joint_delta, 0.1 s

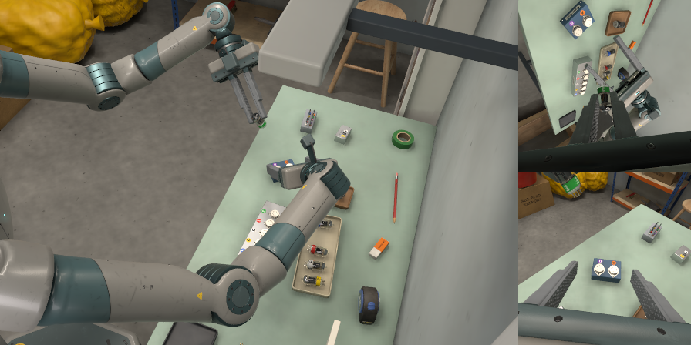R joints 54 10 -48 56 -95 64 -60, 759 59 937, 9 76 -64, 99 -13 -2, 94. L joints 44 20 -11 78 -99 98 79, 701 143 1058, 4 -83 -56, 79 -32 53, 20. Torso joints 825. Camera 275 -699 1942, 30 58 -76, 91 -42 4

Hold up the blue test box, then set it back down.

R508460492416498484443500 L499501501501501500502480
